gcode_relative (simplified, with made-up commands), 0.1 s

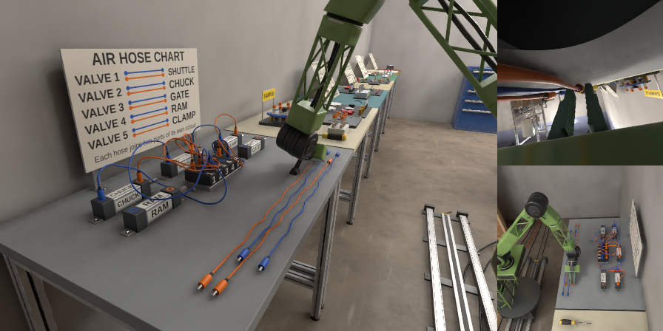R 692 -273 8, -3 -86 -50, 100 -4 0, 17. Base. Camera 472 704 371, 41 -83 -37, -90 -44 1

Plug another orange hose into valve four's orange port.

G91 G1 X0.0 Y0.0 Z0.0 A0.0 B0.0 C0.0 S0.4
